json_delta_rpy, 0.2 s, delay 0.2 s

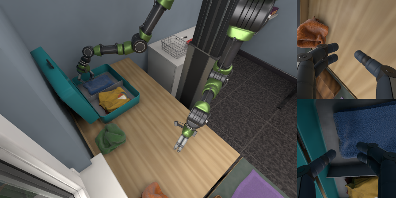R 606 -474 112, 3 0 -100, -100 -6 -3, 38, tips 0 -28 145, 12 27 147, -12 27 147. L 420 326 127, 58 13 -80, -75 -30 -59, 30, tips 0 24 145, 12 -23 147, -12 -23 146. Base. Camera 780 480 942, -41 -49 -77, -79 61 3

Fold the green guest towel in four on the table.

{"right": {"position": {"x": -3.2, "y": 4.4, "z": 6.9}, "rotation": {"roll": 0.3, "pitch": -0.6, "yaw": 2.0}, "index": {"index_x": 0.0, "index_y": 1.1, "index_z": -0.1}}}
